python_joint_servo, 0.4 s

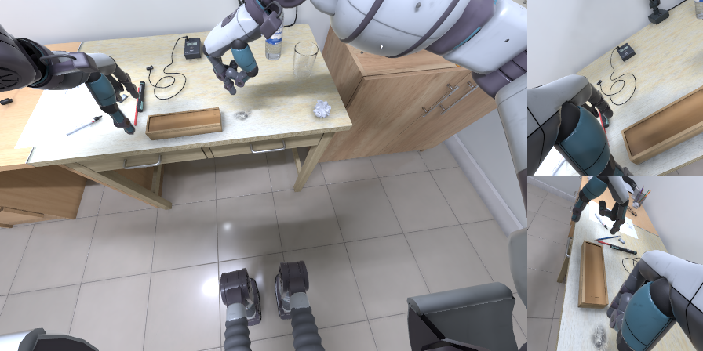R joints 113 43 -72 120 79 -66 12, 636 13 135, -1 0 -100, 43 90 0, 0, tips 30 55 100, 26 60 154, 8 54 93. L joints 149 74 -115 137 56 -69 73, 616 277 121, 1 0 -100, -100 -4 -1, 66, tips 21 1 153, 22 -116 155, 8 -54 93. Torso joints 282. Camera 236 -9 457, 40 -6 -91, -14 -99 0
right.servo_j([1.971, 0.745, -1.259, 2.101, 1.384, -1.153, 0.207])
right.gripper.move(0.000)
right.move_thumb(0.030, 0.055, 0.100)
right.move_index(0.026, 0.060, 0.154)
right.move_middle(0.008, 0.054, 0.093)
left.servo_j([2.603, 1.292, -2.007, 2.390, 0.983, -1.203, 1.270])
left.gripper.move(0.066)
left.move_thumb(0.021, 0.001, 0.153)
left.move_index(0.022, -0.116, 0.155)
left.move_middle(0.008, -0.054, 0.093)
torso.move(0.282)

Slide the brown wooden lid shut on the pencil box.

right.servo_j([1.988, 0.747, -1.249, 2.105, 1.405, -1.168, 0.210])
right.move_index(0.026, 0.059, 0.153)
right.move_middle(0.009, 0.054, 0.093)
left.servo_j([2.611, 1.345, -1.952, 2.416, 1.038, -1.242, 1.216])
left.move_thumb(0.021, 0.000, 0.153)
